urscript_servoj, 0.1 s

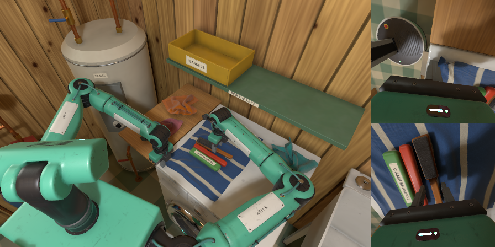R joints 83 38 -85 96 -96 91 -17, 613 -175 42, 0 0 -100, 97 -25 0, 42. L joints 98 22 -108 118 93 -74 -13, 431 32 18, -5 2 -100, 96 -29 -6, 0. Torso joints 579. Base. Camera 11 -306 899, 59 29 -75, 41 -91 -3
servoj([1.4476, 0.6562, -1.4912, 1.6784, -1.6740, 1.5858, -0.2979]) # right
rq_move(158) # right
servoj([1.7073, 0.3859, -1.8854, 2.0521, 1.6164, -1.2989, -0.2316]) # left
rq_move(255) # left
set_torso([0.579])
set_base([0.000, 0.000, 0.0000])

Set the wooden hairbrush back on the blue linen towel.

servoj([1.4341, 0.6538, -1.5057, 1.6754, -1.6963, 1.5714, -0.3754]) # right
rq_move(167) # right
rq_move(254) # left
set_base([0.000, 0.000, 0.0005])
